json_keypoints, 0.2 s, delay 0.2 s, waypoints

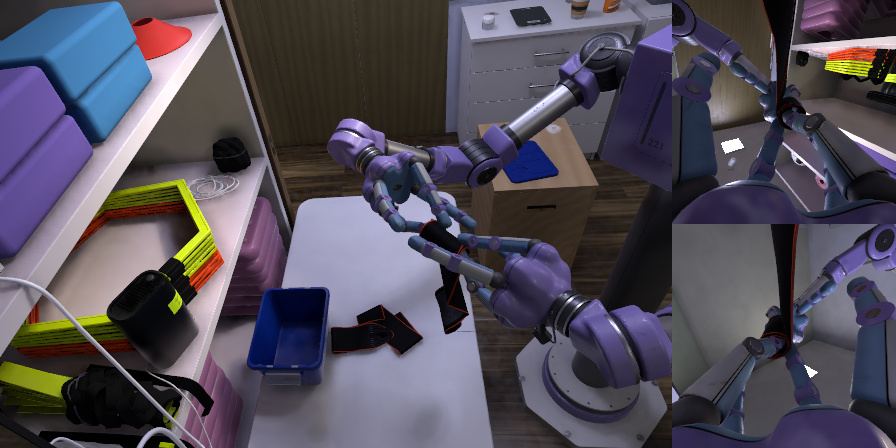R 690 -124 563, 0 99 -15, -60 12 79, 1, tips 0 -11 182, 115 0 177, 2 10 184, -115 0 177. L 691 -52 559, 0 -99 -15, 60 13 -79, 1, tips 0 11 182, 116 0 177, 1 -10 184, -117 0 176. Camera 1078 303 1140, -30 -66 -69, -83 54 -15
{"right": {"points": [689.5, -242.5, 580.4, 696.3, -125.1, 554.5, 683.8, -122.6, 571.1], "thumb": [0.0, -10.7, 181.5], "index": [115.3, 0.0, 177.0], "middle": [1.6, 9.9, 183.6], "ring": [-115.5, -0.1, 177.2]}, "left": {"points": [690.3, 66.3, 577.4, 697.2, -50.9, 550.6, 684.6, -53.6, 567.0], "thumb": [0.0, 10.8, 181.7], "index": [116.1, 0.0, 176.6], "middle": [1.5, -9.6, 183.6], "ring": [-116.6, 0.3, 176.5]}}

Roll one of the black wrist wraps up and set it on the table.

{"right": {"points": [704.7, -242.8, 583.2, 703.4, -125.4, 556.8, 706.9, -122.6, 576.3], "thumb": [0.0, 2.8, 174.2], "index": [115.0, 0.0, 177.2], "middle": [0.3, -9.5, 173.7], "ring": [-115.7, 0.0, 176.4]}, "left": {"points": [702.5, 66.4, 578.6, 701.9, -51.0, 551.8, 705.2, -53.8, 571.3], "thumb": [0.0, -3.3, 173.9], "index": [115.9, 0.0, 176.3], "middle": [-0.4, 9.9, 173.8], "ring": [-115.8, 0.0, 176.7]}}
